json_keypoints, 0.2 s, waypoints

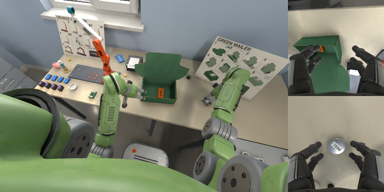R 551 -346 41, 0 1 -100, -70 71 1, 74, tips 18 -45 147, 18 45 147, -18 45 147, -18 -44 147. L 420 140 141, 40 -21 -89, 9 98 -19, 83, tips 18 50 147, 18 -49 147, -18 -49 147, -18 49 147. Base. Camera 97 15 726, 48 12 -87, 24 -97 0
{"right": {"points": [551.8, -346.8, 161.4, 584.6, -379.4, 41.1, 518.3, -312.5, 41.8], "thumb": [18.1, -45.4, 147.0], "index": [18.4, 44.9, 146.9], "middle": [-18.4, 45.1, 146.8], "ring": [-18.4, -44.4, 146.8]}, "left": {"points": [372.4, 165.4, 247.8, 424.7, 190.6, 130.9, 415.6, 89.9, 150.4], "thumb": [18.4, 49.5, 146.7], "index": [18.4, -49.5, 146.6], "middle": [-18.4, -49.1, 146.9], "ring": [-18.4, 49.0, 146.8]}, "base": [0.0, 0.0, 0.000]}

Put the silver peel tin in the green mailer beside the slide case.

{"right": {"points": [552.1, -346.2, 159.5, 584.6, -378.5, 39.2, 519.1, -312.3, 39.8], "thumb": [18.1, -43.5, 147.0], "index": [18.4, 42.5, 146.9], "middle": [-18.4, 42.7, 146.8], "ring": [-18.4, -42.0, 146.8]}, "left": {"points": [372.6, 165.2, 247.8, 424.9, 190.6, 130.7, 415.7, 89.4, 150.4], "thumb": [18.2, 49.3, 146.5], "index": [18.4, -49.8, 146.5], "middle": [-18.4, -49.5, 146.9], "ring": [-18.4, 49.3, 146.8]}, "base": [-0.1, 0.1, 0.000]}
